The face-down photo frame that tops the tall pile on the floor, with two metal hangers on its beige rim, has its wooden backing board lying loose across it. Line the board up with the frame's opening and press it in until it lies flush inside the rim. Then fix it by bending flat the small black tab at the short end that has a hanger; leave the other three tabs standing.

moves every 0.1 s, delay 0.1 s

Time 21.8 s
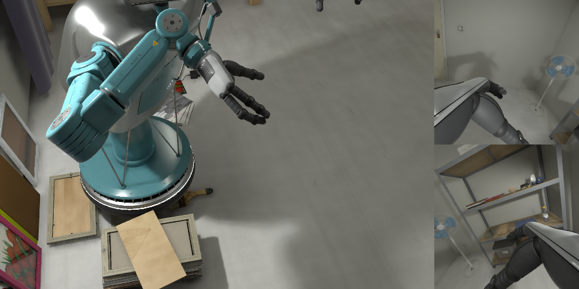C547 R522651425587549501500501400096t515488623i521606624m504606625e432660407 L578654516532557425408499461096t515512623i521394624m504394625e554658605

hold
R502511499500500501500
R506527496499499503500
R509544495499498505500
R509555495498497506500e496521495
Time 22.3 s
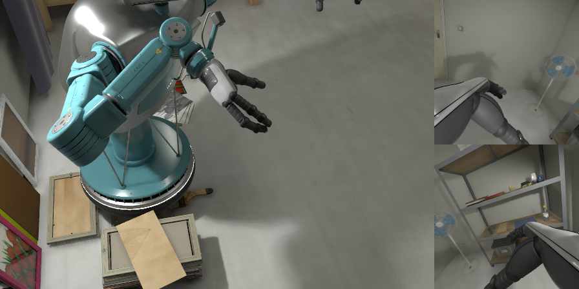C547 R524662423585552501501500400096t515488623i521606624m504606625e431665406 L578654516532558425408499461096t515512623i521394624m504394625e554658605

R505560498498497507500e494522495
R501561500498497507500e494522496
R497562503499498507500e496523497
R494562504499498507500e494522497
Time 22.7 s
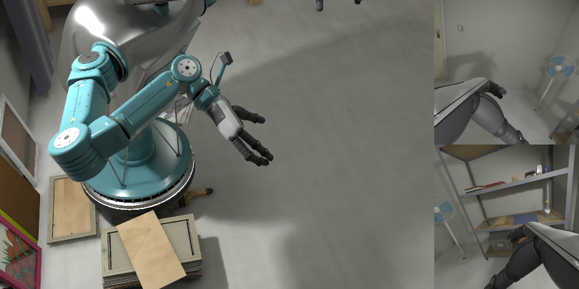C547 R525688423580561503505498400096t515488623i521606624m504606625e429675404 L578654516532557425408499461096t515512623i521394624m504394625e554658605

R491561506498497507500e495522499
R488560508498497507500e495522499
R485560511498497507500e496522500
R483559512499498507500e496522500
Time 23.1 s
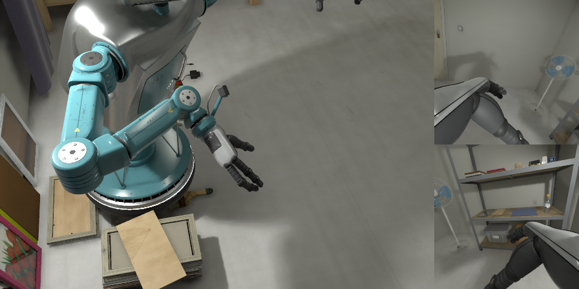C547 R520715427573568504510495401096t515488623i521606624m504606625e427684403 L578654516532558425408499461096t515512623i521394624m504394625e554659605

R480558513499498507500e496523501
R478557514498497507500e497524503
R477556515498497507500e498524503
R475555517498497507500e499524504
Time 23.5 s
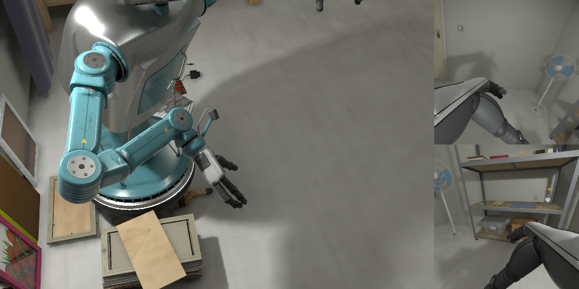C547 R510740433565575505514494401096t515488623i521606624m504606625e426694404 L578654516532558425408499461096t515512623i521394624m504394625e554659605

R474555518499498507500e500525505
R474554518499498507500e501526507
R473553518498497507500e499529509
R472552519498497507500e494533511
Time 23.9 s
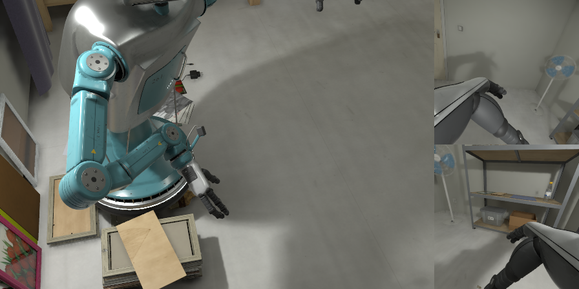C547 R498763440557582505519493402096t515488623i521606624m504606625e425706407 L578654516532558425408499461096t515512623i521394624m504394625e554658605

R471551520498498507500e489536514
R471551520499498507500e489534516
R470551520499497507500e487533518
R470551521498497507500e489531519
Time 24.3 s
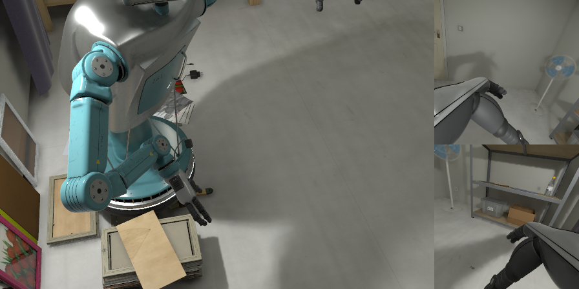C547 R485785449549587505523493403096t515488623i521606624m504606625e421721414 L578654516532558425408499461096t515512623i521394624m504394625e554659605

R470550521498497507500e488530521
R471549521498497507500e491527522
R471550521499498507500e490527524
R471549522499498507500e491526526
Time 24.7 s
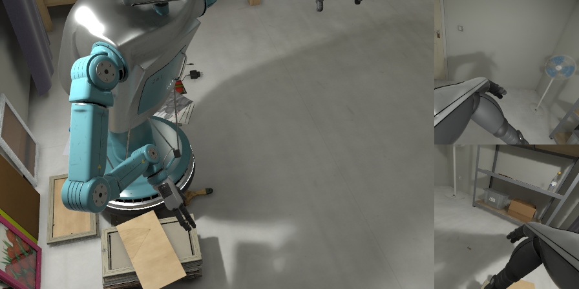C547 R472807458540592504528492404096t515488623i521606624m504606625e416733424 L578654516532557425408499461096t515512623i521394624m504394625e554658605

R470549522498497507500e495525526
R472549522498497507500
R473550522499497507500e494524532
R474550522499498507500
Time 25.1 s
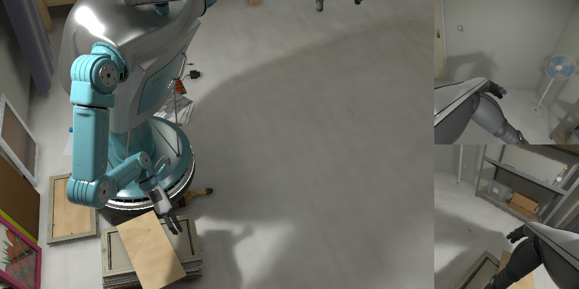C547 R459829467530595503532493406096t515488623i521606624m504606625e414744436 L578654516532558425408499461096t515512623i521394624m504394625e554659605

R476547520498498506500
R481542518498498506500e496517535
R486535514
R490528512500499502500
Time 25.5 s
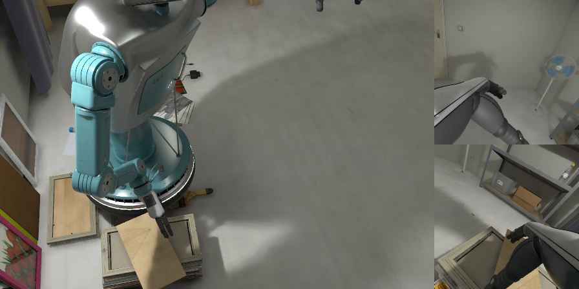C547 R451847475523597501535493407096t515488623i521606624m504606625e412752451 L578654516532558425408499461096t515512623i521394624m504394625e554658605

R495518508
R498507503
hold
R500500499
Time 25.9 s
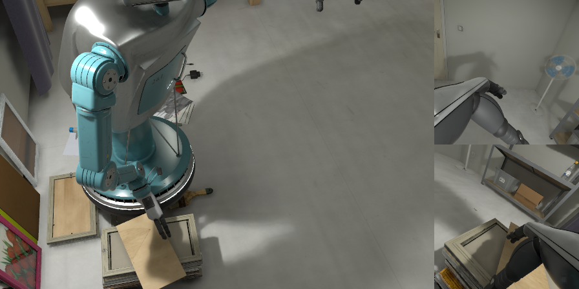C547 R449852477522597502536493407096t515488623i521606624m504606625e413753456 L578654516532557425408499461096t515512623i521394624m504394625e554658605

hold
R499507499500503501500
R497518499500508503500e502506521
R496520499500508504500e502507524
R496514499499504502500
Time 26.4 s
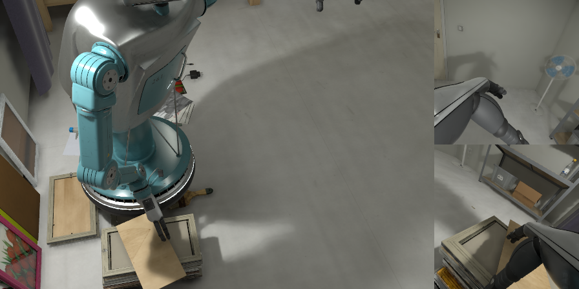C547 R448857476520598500530494405096t515488623i521606624m504606625e413755462 L578654516532558425408499461096t515512623i521394624m504394625e554658605

R495507499499499500500
R491504499500495500500
R487503498501491501500
R483502498501487501500m497498501
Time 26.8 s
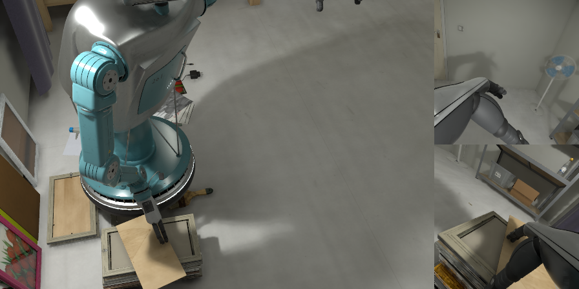C547 R446859476519598498533492406096t515488623i521606624m506608624e412755463 L578654516532557425408499461096t515512623i521394624m504394625e554658605

R480502499501485500500
R479502499502484500500m497495502
R479502499502484501500
R479502500502484501500t498499500m499493502
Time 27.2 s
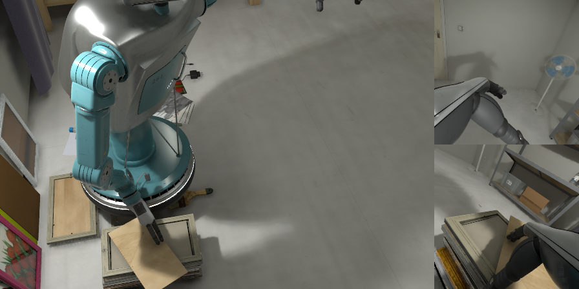C547 R438859475519598502552491415096t517488623i521606624m504611624e408753459 L578654516532557425408499461096t515512623i521394624m504394625e554658605

R480502501502484501500t497499500m499492502
R481502501502483501500t496499500m500491502
R482502501501483501500
R483503501501483501500t494500500m502490502
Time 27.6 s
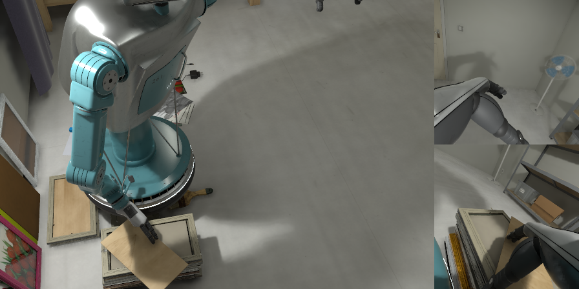C547 R431859475518598506570491429096t519487623i521606624m502609625e405752456 L578654516532557425408499461096t515512623i521394624m504394625e554658605

R484503502502483502500e501498492
R485503501502484502500t493500500m502491502e500497492
R487503502502485502500t492499499m502491502e496497495
R488503503502486502500t492499499m502491502e495497496
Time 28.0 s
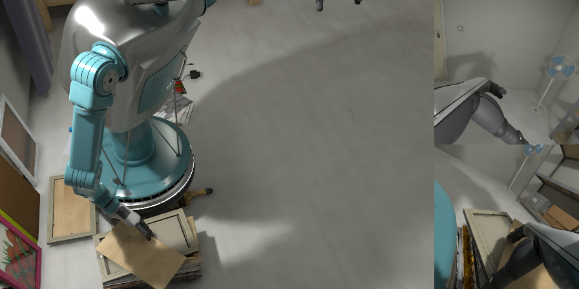C547 R425859475517598509583491445096t518488623i521606624m502607625e403751454 L578654516532557425408499461096t515512623i521394624m504394625e554658605

R491503502502490502500t491499499m503492502
R495503501502494502500
Rt492498499
hold
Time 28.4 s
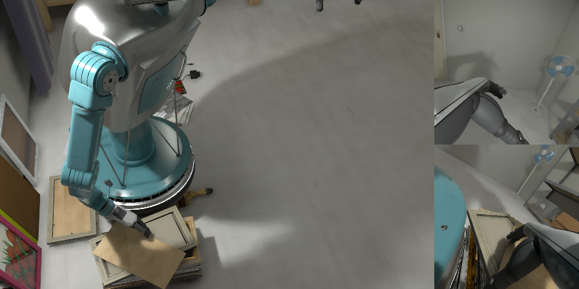C547 R423859476516598511588491454096t516489623i521606624m504605625e403750453 L578654516532557425408499461096t515512623i521394624m504394625e554658605

hold
Rt493498498
Rm500496501
R498503500t497499499m500497501
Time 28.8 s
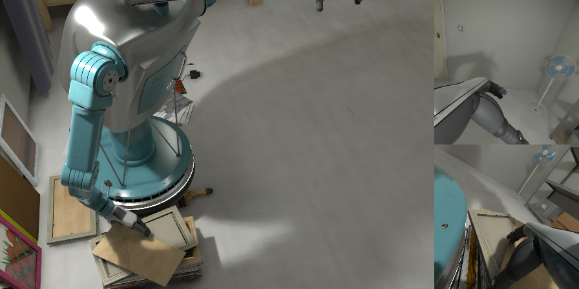C547 R423859476516598511589491455096t512487622i521606624m505604626e403750453 L578654516532557425408499461096t515512623i521394624m504394625e554658605

R496503499501497502500t495500500
R493503498501495502500m499498501
R490503497501493502500
R488503496502491502500t499499500
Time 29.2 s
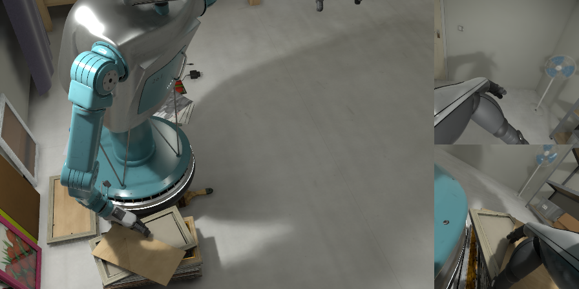C547 R421859475515598512590491458096t511488623i521606624m505605626e402750453 L578654516532557425408499461096t515512623i521394624m504394625e554658605

R488503496502491502500t500499499m499497500
R489502495501493501500t501499500
R492498497e494496493
R497492498t500499500e492492486
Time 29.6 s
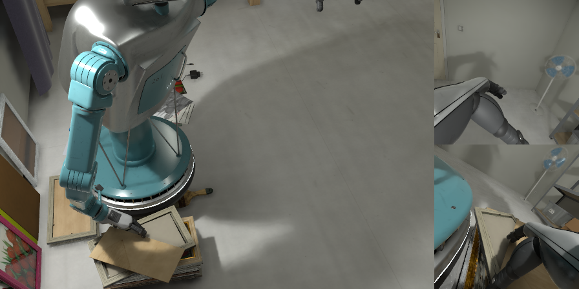C547 R417859474514598514594492467096t513488623i521606624m504606625e401749451 L578654516532557425408499461096t515512623i521394624m504394625e554659605

R505486492502505501500m499497501e494488479
R513482483503512501500t502500500m500501500
R520485474505520500500m500503500
R525489468506525500500
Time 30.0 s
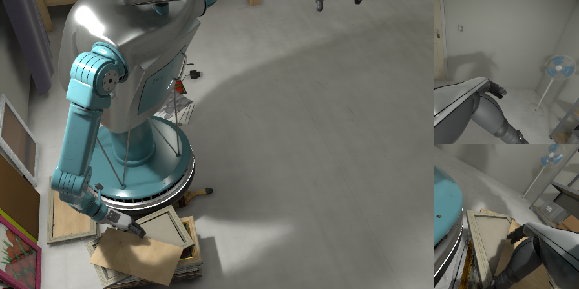C547 R420853469514598515590494456096t514487623i521606624m504604626e399743441 L578653516532557425408499461096t515512623i521394624m504394625e554658605

R528492464507527499500t501500500
R529494462507528499500
R530496461506528500500
R530498461506527500500e502495492
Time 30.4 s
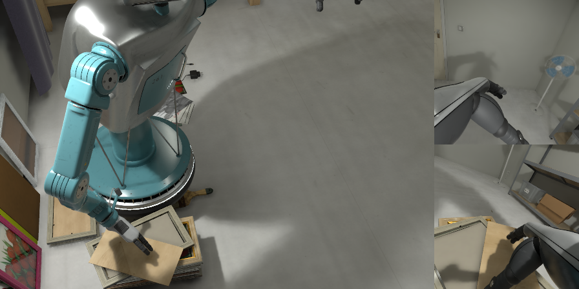C547 R433850454521596518565500424096t515487623i521606624m504606626e400739435 L578654516532557425408499461096t515512623i521394624m504394625e554658605

R529500462506526499500e501497496
R526501464505524500500e501500500
R522504469504519500500e502504504
R517508475503514500500e502507508
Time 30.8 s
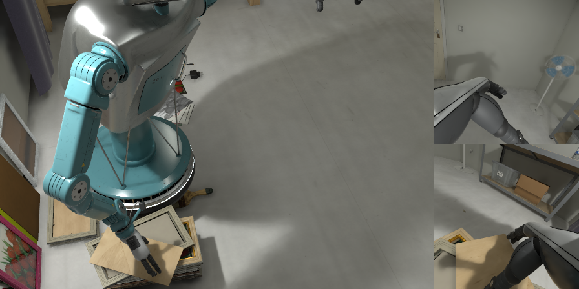C547 R446850438528595517533507406096t515487623i521606624m504606626e401739434 L578654516532557425408499461096t515512623i521394624m504394625e554658605

R510507484501508500500e502506507
R504502494500503500500
hold
hold
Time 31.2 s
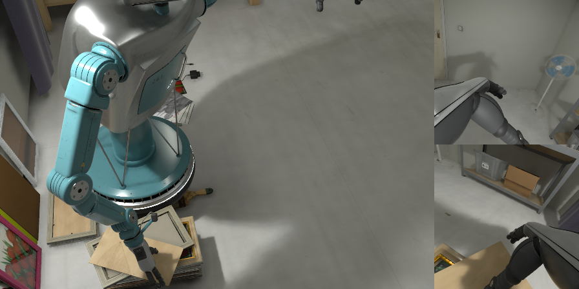C547 R449852432530594516523509403096t515487623i521606624m504606626e401740436 L578654516532557425408499461096t515512623i521394624m504394625e554658605

R504507503500507498500
R508512505500515496500e504517524
R508514505500517495500e504519530
R506512505500514496500e502517529
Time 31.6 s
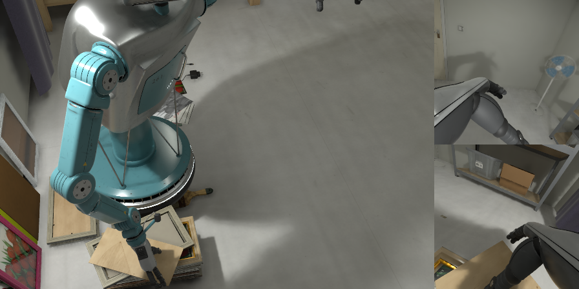C547 R452855434535593512510509401096t515487623i521606624m504606626e402746444 L578654516532557425408499461096t515512623i521394624m504394625e554658605

R505507509500508498500e499512524
R503502514e496507519
R503500518e495505517
R504500522e496506518
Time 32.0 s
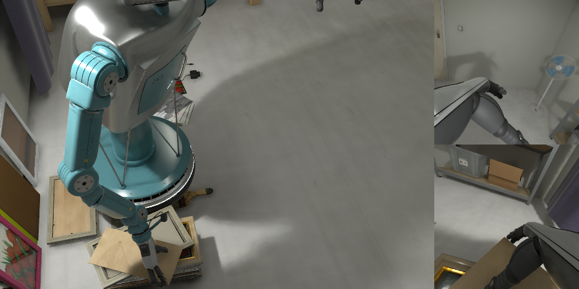C547 R454857438539592508500509400096t515487623i521606624m504606626e401749453 L578653516532557425408499461096t515512623i521394624m504394625e554658605

R505500522e496506518
R504500520e496505518
R503500518e496504518
R503499516e496503516
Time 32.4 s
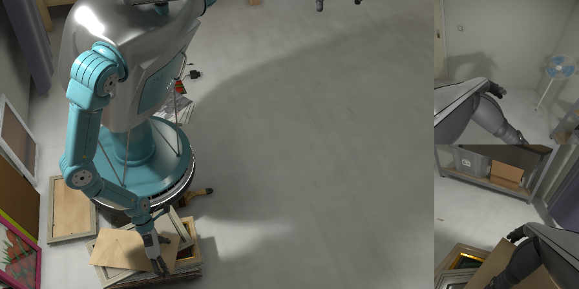C547 R455858447538592508500509400096t515487623i521606624m504606626e399751460 L578654516532558425408499461096t515512623i521394624m504394625e554658605

R502494510
R498489504
R486487504498500502500
R472487509497499505500
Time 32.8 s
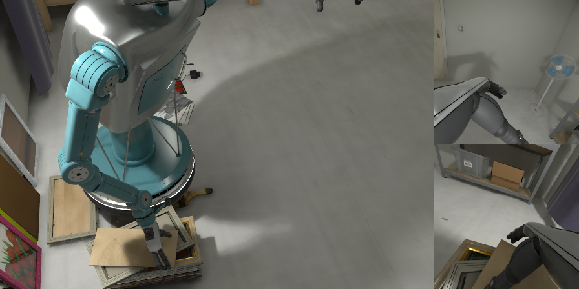C547 R455854450538592508500509400096t515487623i521606624m504606626e394750462 L578654516532557425408499461096t515512623i521394624m504394625e554658605

R463490512496498507500
R457493513495498509500
R455495515494498509500
R455496515494498509500e484492506
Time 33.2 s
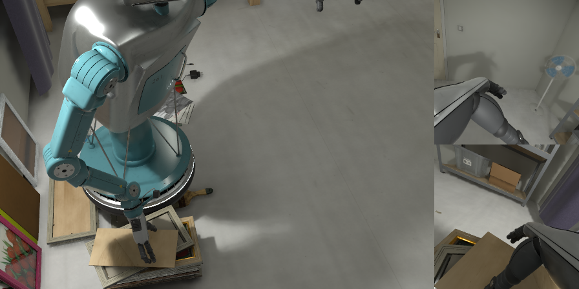C547 R438850455527596502502502400096t515487623i521606624m504606626e384746464 L578654516532557425408499461096t515512623i521394624m504394625e554658605

R455498515494498510500
R456499515494497510500
R455500516494497510500
R456501515495498510500
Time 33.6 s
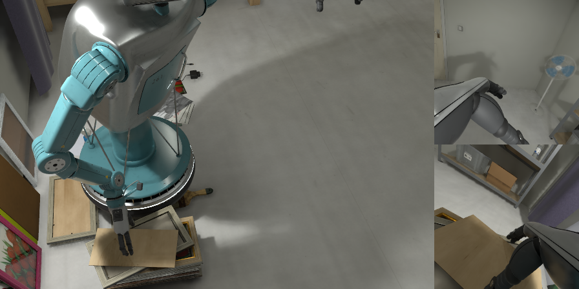C547 R418850461514599494507493400096t515487623i521606624m504606626e379743468 L578654516532557425408499461096t515512623i521394624m504394625e554658605

R460502514495498509500
R464504513495498508500
R469506511496499506500
R476508508498499505500
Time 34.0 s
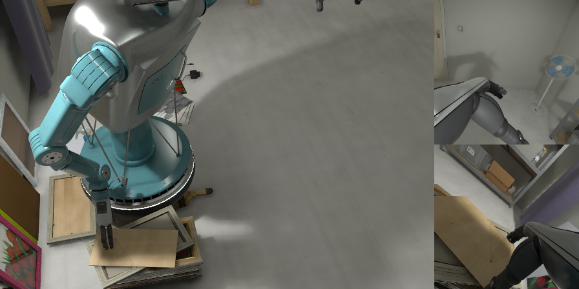C547 R401851466502599487511487401096t515487623i521606624m504606626e377743475 L578654516532557425408499461096t515512623i521394624m504394625e554658605

R486506505
hold
hold
hold
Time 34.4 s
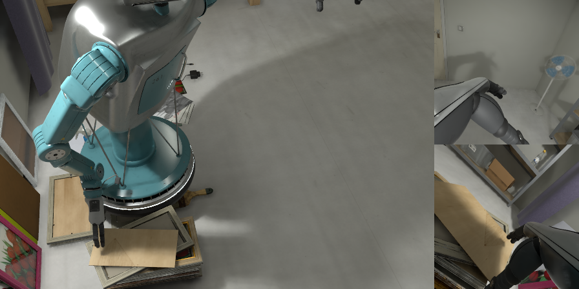C547 R396853468499599486512486402096t515487623i521606624m504606626e378743476 L578654516532557425408499461096t515512623i521394624m504394625e554658605

R499506496
R498512493499500500500
R499513493
R499510494
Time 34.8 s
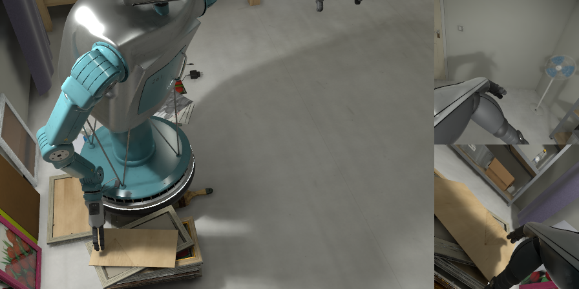C547 R395857466499599485512485402096t515487623i521606624m504606626e382746478 L578654516532558425408499461096t515512623i521394624m504394625e554658605

R498506489
R495502484
R493499479
R493498478
